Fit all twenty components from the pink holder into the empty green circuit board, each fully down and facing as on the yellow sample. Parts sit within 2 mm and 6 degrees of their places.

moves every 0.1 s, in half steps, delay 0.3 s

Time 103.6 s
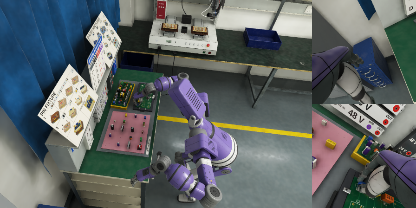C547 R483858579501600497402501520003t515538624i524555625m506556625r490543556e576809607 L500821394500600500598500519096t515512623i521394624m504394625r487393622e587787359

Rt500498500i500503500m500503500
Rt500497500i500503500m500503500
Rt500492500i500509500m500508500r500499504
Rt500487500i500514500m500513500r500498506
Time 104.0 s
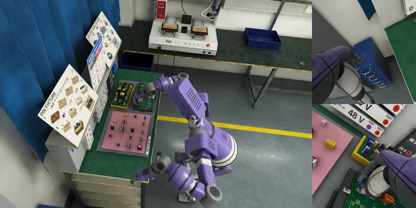C547 R483858579501600497402501520006t515536624i524556626m506557625r490543556e576809607 L500821394500600500598500519096t515512623i521394624m504394625r487393622e587787359

Rt500488500i500513500m500512500r500497507
Rr500499505
Rr500500504
hold
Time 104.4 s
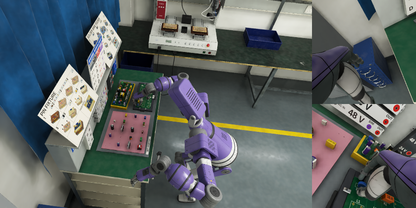C547 R483858579501600497402501520023t515528625i524565626m506566625r490542559e576809607 L500821394500600500598500519096t515512623i521394624m504394625r487393622e587787359

hold
hold
R501492497
R500474491e492488498
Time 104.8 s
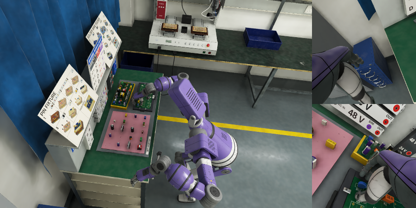C547 R483858579501600497402501520038t515520624i524573626m506573625r490541565e576809607 L500821394500600500598500519096t515512623i521394624m504394625r487393622e587787359

R496464472
R493466442
R490476416502498499500
R488484401
R488490392500496500500e430502473
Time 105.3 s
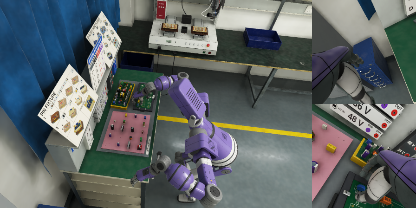C547 R483853577501600497402501520038t515520624i524573626m506573625r490541566e574807607 L500821394500600500598500519096t515512623i521394624m504394625r487393622e587787359

R489494394501496502500
R490494391503496501500
R488496392502496499500
R487496390500494500500e421502445
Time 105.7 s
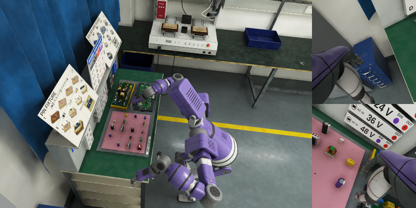C547 R480850557501600498402501518038t515520624i524573626m506573625r490541566e562808603 L500821394500600500598500519096t515512623i521394624m504394625r487393622e587787359

R489496389e426500441
R489496394501496502500e428500433
R487496390501496502500e429500425
R489502398e437500425
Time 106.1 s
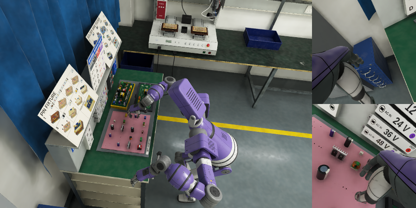C547 R478849533501600499401501515038t515520624i524573626m506573625r490541566e545809593 L500821394500600500598500519096t515512623i521394624m504394625r487393622e587787359

R489506407500498500500
R492514429500498500500
R496526456
R498524480
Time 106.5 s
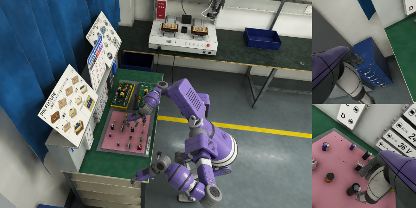C547 R475848511500600500401500513038t515520624i524573626m506573625r490541566e530809577 L500821394500600500598500519096t515512623i521394624m504394625r487393622e587787359

R501514493
hold
hold
hold
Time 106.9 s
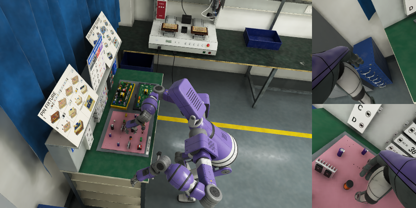C547 R474852500500600500401500512038t515520624i524573626m506573625r490541566e525812568 L500821394500600500598500519096t515512623i521394624m504394625r487393622e587787359

R499518487t500506500i500494500m501495500
R498534471
R499536473t500506500i500494500m500495500
R499528482t500505500i500494500m500495500
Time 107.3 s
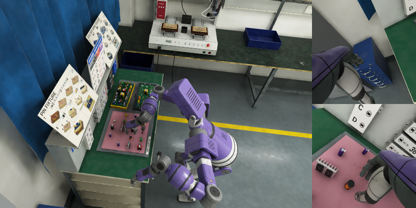C547 R474853500500600500401500512037t515521624i524573626m506573625r490541566e525812568 L500821394500600500598500519096t515512623i521394624m504394625r487393622e587787359

R501516493t500505500i500494500m500495500
R499506498t500505500i500494500m500495500
Rt500504500i500494500m500495500
R500500500t500505500i500493500m500495500
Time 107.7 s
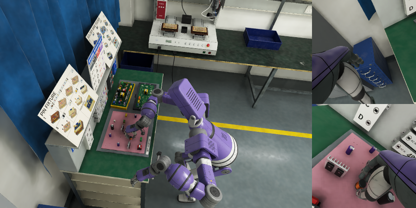C547 R474860495500600500401500512022t515528625i524564626m506566625r490541566e523816564 L500821394500600500598500519096t515512623i521394624m504394625r487393622e587787359

Rt500500499i499499499m500495500
Rt501505498i499497498m500499499
Rt501510497i499496498m500498498r500500498
R500498500r500500497
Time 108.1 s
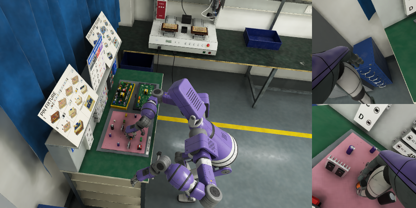C547 R474860495500600500401500512014t515531625i525559627m507561626r490541566e523816564 L500821394500600500598500519096t515512623i521394624m504394625r487393622e587787359

R500486500i499495499
R501470502m499496498r500500497e497476504
R501450506r500500497
R504436519
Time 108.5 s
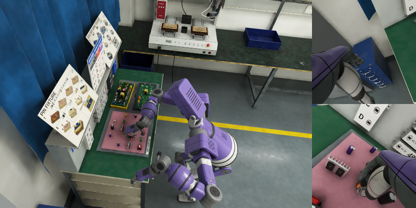C547 R474860495500600500401500512013t515532624i525559626m507561625r490541563e523816564 L500821394500600500598500519096t515512623i521394624m504394625r487393622e587787359

R510444551r500501497
R516464585t501509498i499494498
R520484606r500501497e558490587
R521496607t501510497m500496499e568494588
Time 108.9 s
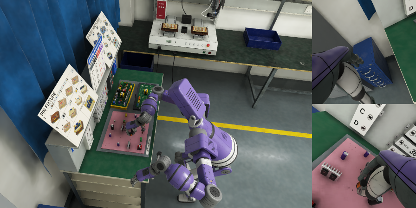C547 R475849497499600500401500512013t515532624i524559626m506561625r490541560e523811566 L500821394500600500598500519096t515512623i521394624m504394625r487393622e587787359

R520498610t502511497i498493498m500495499r500501498e575496584
R522498609t502512497e580498577
R521496612t502511497m500495498r500501499e589494574
R522498609
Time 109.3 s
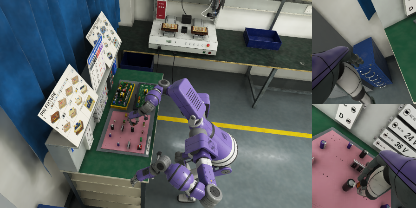C547 R479846520499600500401499512012t514533624i525559626m506561625r490542557e535808583 L500821394500600500598500519096t515512623i521394624m504394625r487393622e587787359

R522498609
R522500609
R521498612
R521498612
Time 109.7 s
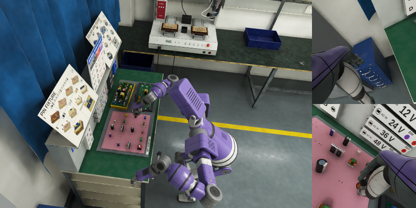C547 R484845543500600500401500512012t515533624i524559626m506561625r490543556e553807598 L500821394500600500598500519096t515512623i521394624m504394625r487393622e587787359

R521498612
R521498612
R521498612
R519496608
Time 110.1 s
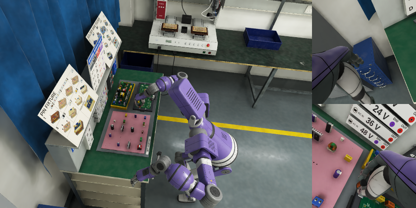C547 R488845567500600500401500512012t515533624i524559626m506560625r490543556e572806607 L500821394500600500598500519096t515512623i521394624m504394625r487393622e587787359

R520498610
R522498609
R523498611
R522498609
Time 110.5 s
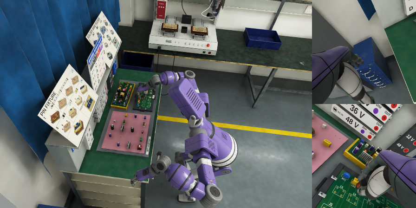C547 R493844590500600500401500512012t515533624i524559626m506560625r490543556e587804609 L500821394500600500598500519096t515512623i521394624m504394625r487393622e587787359

R520498610
R521502607
R518522590
R512542567
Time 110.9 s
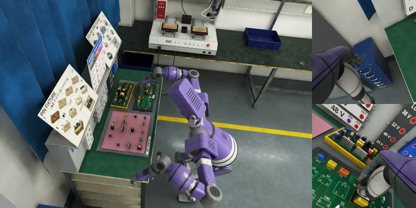C547 R497844614500600500401500512012t515533624i524559626m506560625r490543556e595802609 L500821394500600500598500519096t515512623i521394624m504394625r487393622e587787359

R507550537
R502544512
R501526502
hold
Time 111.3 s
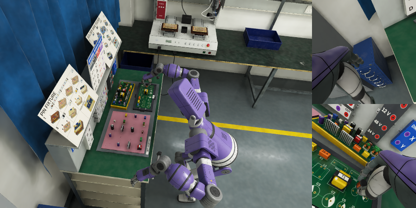C547 R501850631500600500401500512012t515533624i524559626m506560625r490543556e596802609 L500821394500600500598500519096t515512623i521394624m504394625r487393622e587787359

hold
hold
hold
hold
R499498498
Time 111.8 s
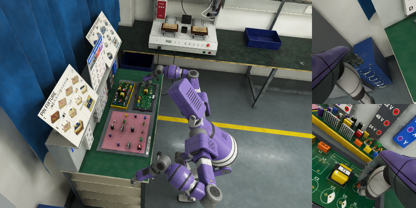C547 R501854632500600500401500512012t515533624i524559626m506560625r490543556e596802609 L500821394500600500598500519096t515512623i521394624m504394625r487393622e587787359

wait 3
R501504497498502501500
R501508497497504504500
R502510499
R502510499
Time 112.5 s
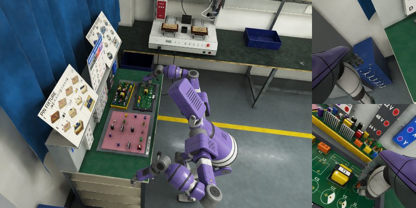C547 R501854632500600500401500512012t515533624i524559626m506560625r490543556e596802609 L500821394500600500598500519096t515512623i521394624m504394625r487393622e587787359

R500510500
R501510502
R501508502
hold
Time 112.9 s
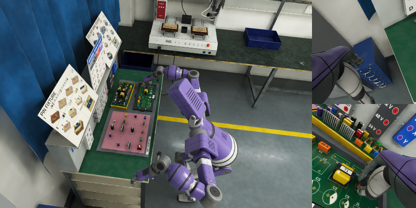C547 R501856631498600499401498514012t515533624i524559626m506560625r490543556e597802609 L500821394500600500598500519096t515512623i521394624m504394625r487393622e587787359

hold
R500504500
R501502502
R499502503500502500500t501511496i498492497
R500502504498502501500
hold
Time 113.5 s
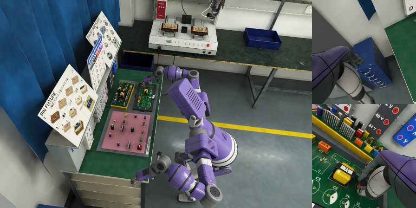C547 R501857631498600499401498514012t515533624i524559626m506560625r490543556e597802609 L500821394500600500598500519096t515512623i521394624m504394625r487393622e587787359

R501500502
hold
R500504500
R500506500
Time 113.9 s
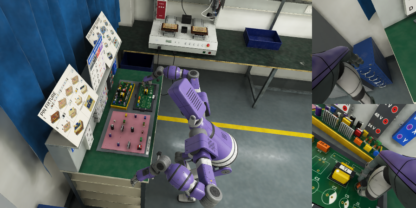C547 R501857632498600498401498514012t514532624i524558626m506560625r490543556e597802609 L500821394500600500598500519096t515512623i521394624m504394625r487393622e587787359

hold
R500502500
hold
R500502500
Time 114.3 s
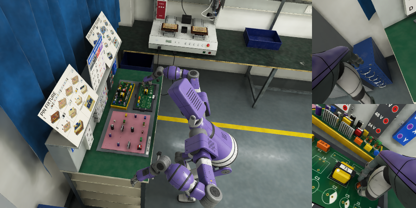C547 R501858632498600498401498515012t514532624i524558626m506560625r490543556e597802609 L500821394500600500598500519096t515512623i521394624m504394625r487393622e587787359

hold
Rt501509498i499495498m500497499
Rt500503500i500498500m500499500
Rt500499500i500501500m500501500
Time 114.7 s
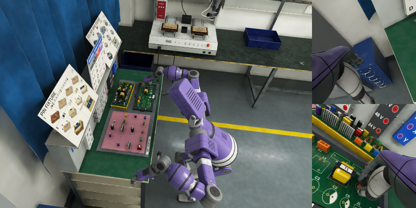C547 R501858632498600498401498514012t514532624i524558626m506560625r490543556e597802609 L500821394500600500598500519096t515512623i521394624m504394625r487393622e587787359

Rt500499500i500501500m500501500
Rt500498500i499502500m500502500
Rt500498500i500502500m500503500
Rt500494500i500507500m500506500r500499502
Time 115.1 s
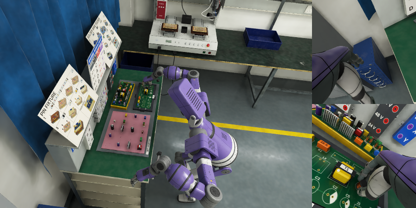C547 R501858632498600498401498514015t514531624i524559626m506561625r490543556e597802609 L500821394500600500598500519096t515512623i521394624m504394625r487393622e587787359

Rt501491500i500513499m500509500r500499505
Rt501494500i500510499r500497506
Rt501497500i500505500r500498506
Rr500499505
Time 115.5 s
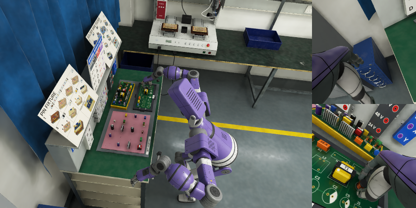C547 R501858632498600498401498515024t514527624i524565626m506566625r490542557e597802609 L500821394500600500598500519096t515512623i521394624m504394625r487393622e587787359

Rr500500504
R500496500
R501480497
R499462489
